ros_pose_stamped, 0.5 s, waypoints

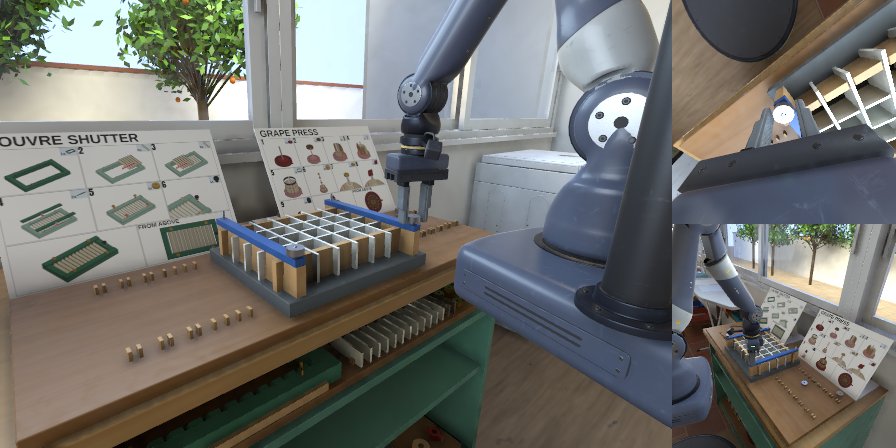R 345 108 120, 0 0 -100, 6 100 0, 34. Base. Camera -229 542 317, 87 -40 -29, -42 -91 2
pose: {position: {x: 0.3447, y: 0.1085, z: 0.1203}, orientation: {x: 0.030, y: 1.000, z: -0.001, w: 0.002}}
gripper: {position: 0.0338}
base: {forward: 0.0000, left: 0.0000, turn_left: 0.000}

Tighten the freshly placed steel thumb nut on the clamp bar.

pose: {position: {x: 0.3442, y: 0.1081, z: 0.1200}, orientation: {x: -0.021, y: 1.000, z: -0.002, w: 0.001}}
